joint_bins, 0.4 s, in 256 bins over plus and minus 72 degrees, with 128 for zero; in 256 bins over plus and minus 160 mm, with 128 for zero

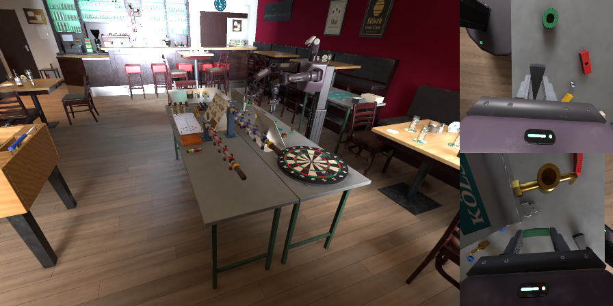R joints 90 21 -123 57 -66 6 28, 607 -263 98, 5 -20 -98, -98 -20 -1, 56. L joints 85 9 -110 97 -70 -8 109, 381 -17 99, 0 0 -100, 93 36 0, 23. Torso joints 787. Base. Camera 901 2243 852, -3 -87 -50, -100 2 2

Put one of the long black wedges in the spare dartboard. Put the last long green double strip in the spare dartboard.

130 122 138 143 114 125 172 108 137 154 124 142 130 132 107 0 128 128 128 128
